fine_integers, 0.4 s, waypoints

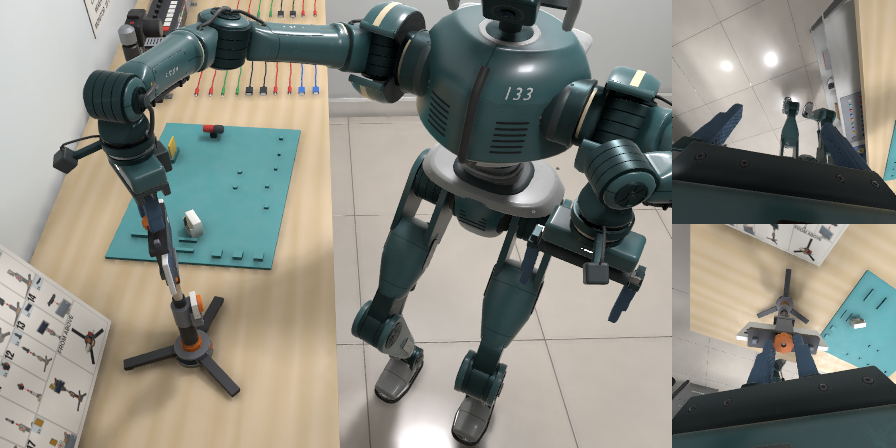R 580 -320 360, 1 1 -100, -39 -92 -2, 27. L 387 253 353, 0 0 -100, 0 -100 0, 110. Base. Camera 1003 269 1025, -59 -37 -71, -53 85 0
57965,-31960,35998,-30620,6282,-91,2652,38653,25322,35331,31412,19,9,11000,0,0,0

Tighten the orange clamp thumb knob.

57988,-32104,35692,-25499,18223,-58,0,38705,25279,35320,31418,18,-1,11000,-5,1,-2
